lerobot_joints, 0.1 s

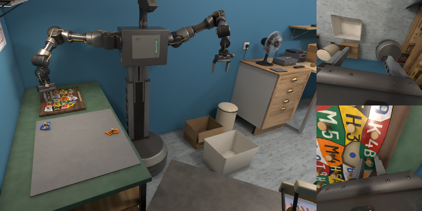R joints 79 119 -117 94 -54 3 -143, 59 -722 33, 0 0 -100, 46 -89 0, 30. L joints -13 118 6 120 -69 19 129, 360 522 257, 0 0 -100, 0 -100 0, 110. Torso joints 795. Base. Camera 1589 -472 718, -82 33 -46, 35 93 4
{"right_j1.pos": 79.2, "right_j2.pos": 119.1, "right_j3.pos": -117.0, "right_j4.pos": 93.9, "right_j5.pos": -53.5, "right_j6.pos": 2.8, "right_j7.pos": -143.2, "right_grip.pos": 27, "left_j1.pos": -12.9, "left_j2.pos": 117.6, "left_j3.pos": 6.3, "left_j4.pos": 120.4, "left_j5.pos": -69.0, "left_j6.pos": 19.0, "left_j7.pos": 128.7, "left_grip.pos": 100, "t1.pos": 794.6, "forward.pos": 0.0, "left.pos": 0.0, "turn_left.pos": 0.0}

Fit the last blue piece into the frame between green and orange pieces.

{"right_j1.pos": 79.0, "right_j2.pos": 119.3, "right_j3.pos": -116.5, "right_j4.pos": 94.2, "right_j5.pos": -53.8, "right_j6.pos": 2.8, "right_j7.pos": -143.1, "right_grip.pos": 27, "left_j1.pos": -12.9, "left_j2.pos": 117.6, "left_j3.pos": 6.2, "left_j4.pos": 120.4, "left_j5.pos": -69.0, "left_j6.pos": 19.0, "left_j7.pos": 128.7, "left_grip.pos": 100, "t1.pos": 794.6, "forward.pos": 0.0, "left.pos": 0.0, "turn_left.pos": 0.0}
